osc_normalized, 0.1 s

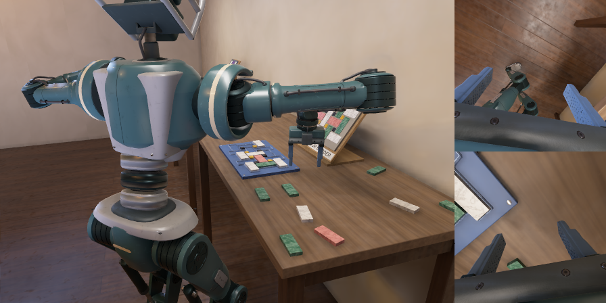R 378 -310 54, 0 0 -100, 34 -94 0, 81. L 293 411 151, 0 0 -100, 86 -50 0, 110. Base. Camera -614 -585 485, 81 47 -36, 49 -87 -3

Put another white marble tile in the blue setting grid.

[-0.033, -0.147, 0.001, -0.001, 0.001, -0.079, -0.47, 0.000, 0.000, 0.000, 0.000, 0.000, 0.000, -1.00, 0.000, 0.000, 0.000]
